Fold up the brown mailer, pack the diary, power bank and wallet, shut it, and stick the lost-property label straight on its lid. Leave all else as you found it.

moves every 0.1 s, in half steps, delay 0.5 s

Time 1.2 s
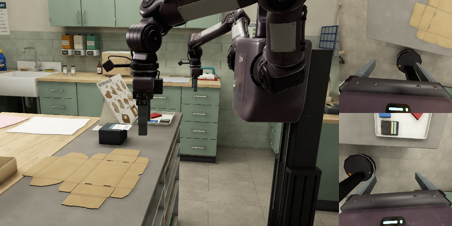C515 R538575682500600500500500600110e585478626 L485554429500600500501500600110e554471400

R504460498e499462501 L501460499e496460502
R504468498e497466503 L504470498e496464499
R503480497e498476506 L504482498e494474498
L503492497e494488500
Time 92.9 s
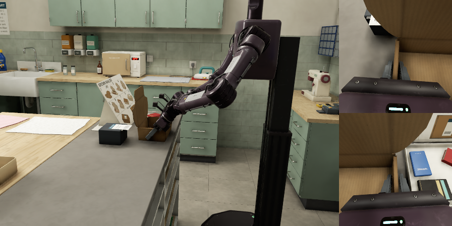C515 R481624653435575516513490599025e577566707 L474624600434575502515511598025e550552524

R504498498499500504500
hold
hold
R503508503503500503497e489494501 L504508498499500501497
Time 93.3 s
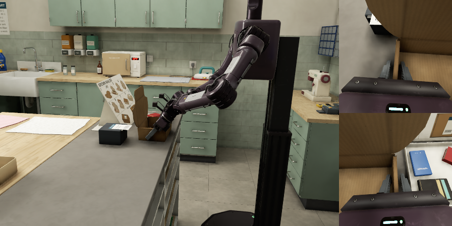C515 R481624653436575513513493599026e579567708 L474624600435576504514507599026e551552522

R503514505504500501500e487494499 L504516498496500502500
R503520505506500500495 L504520498
R503524505506500500500 L503524497496500504500
R503522505 L503524497496500504500
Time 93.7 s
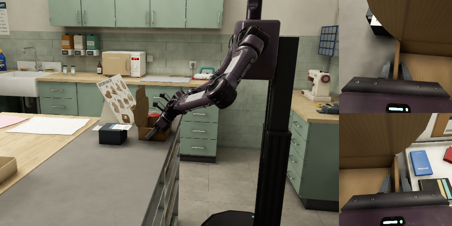C515 R481623652434574512513495599026e580567708 L474623600433574505514506599026e551551522

hold
hold
hold
L503522497499502504497
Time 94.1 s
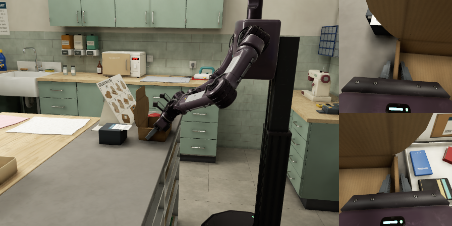C515 R481624652435575514513493599021e578566708 L474624600434575503513508599023e550552523

hold
R502512507500502503500 L503512500503500505500
R502498507496502504497 L503498500509500505497
R502492507496500504496 L503492500509500505500
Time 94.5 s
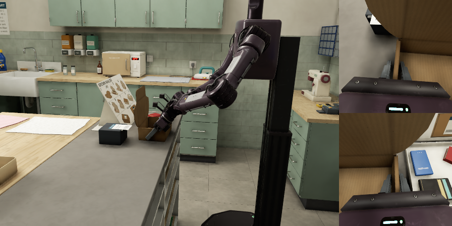C515 R481624652435575514513493599021e578566708 L474624600434575503513508599023e550552524

R502492507 L501492499505500507497
R503496505500500503500 L503496500
L503496500500502503497
R503498500499500501497 L503498500
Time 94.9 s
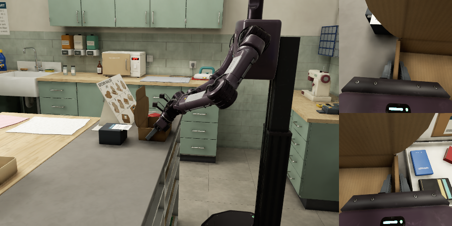C515 R481624652435575513513495599021e579567708 L474624600435576504513506599017e551552523

L503500500500500503497
R503500503500500500497
R503500503
R502500504500502500497 L500500497497498500500
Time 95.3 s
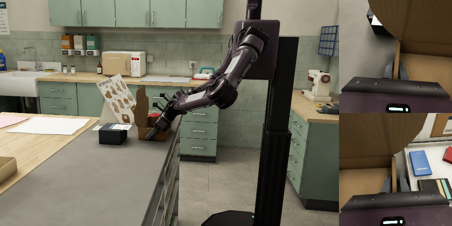C515 R481623653434574512513496599017e580566709 L474623600434575506514504599012e552551521

hold
R503500505501500499497
hold
hold
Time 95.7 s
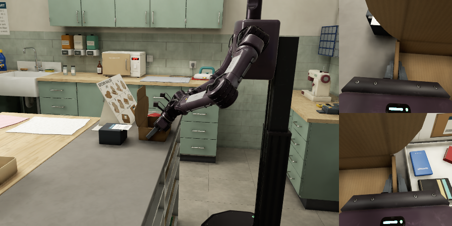C515 R481623652434574511513497599012e580566709 L474623600433574508514503599010e552551521

hold
hold
R503500505503500500500
R503506505 L500504494
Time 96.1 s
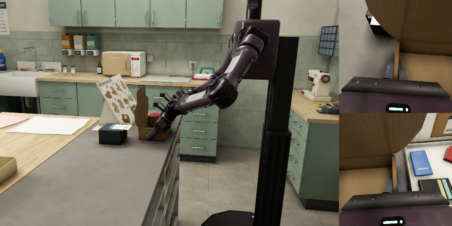C515 R481623652434574511513498599009e580566709 L474623601434574508514503599010e552551521

R503512505 L500510494
R503518505506500500500 L501518493496498502500
R505524507 L499524492494498500500e489500509
R505526507507500498500 L502526491e489500509
Le496504507
hold
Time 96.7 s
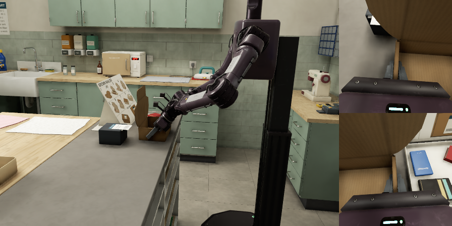C515 R481623652434574510513498599009e580567709 L474623601433574508514503599010e552551521

hold
R505526507505500497507 L499524492495498503516
hold
hold
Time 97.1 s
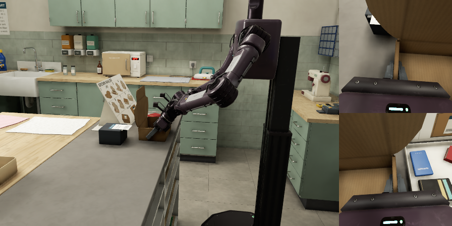C515 R481623652433574511513497599009e580566708 L474624601434574507514503599010e551551522

hold
hold
hold
R503514503 L501520496
R503506500499500504500 L501512499
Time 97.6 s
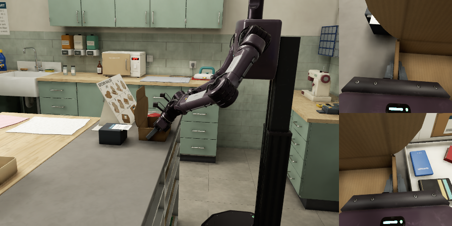C515 R481624652433574511513497599011e580567708 L474624601434575507514503599010e551551522

R501496496496500504500 L500502500502500504500
R501488493496500504500 L500494503
R501482493495500506500 L500488503
R501486496 L502488504
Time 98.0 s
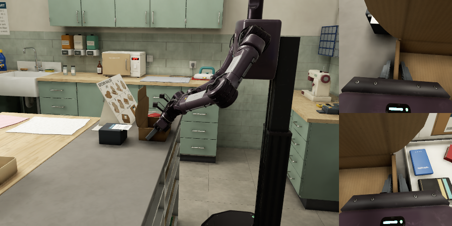C515 R481625653435575512514496599016e580567708 L474624600434575505513505599026e551551523

R504496498
R503504500
R503512500 L501498501501500501500
R501514499
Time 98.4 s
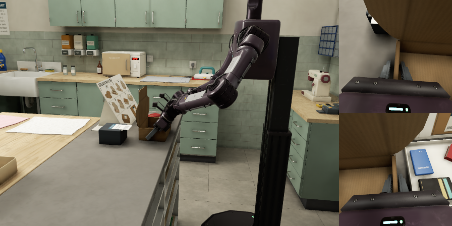C515 R481623652435575510514499599016e581567709 L474623600435575505513504599026e551551522

R501514501
R503512503504500498500
R503510505508500499500
R503508505508500499500
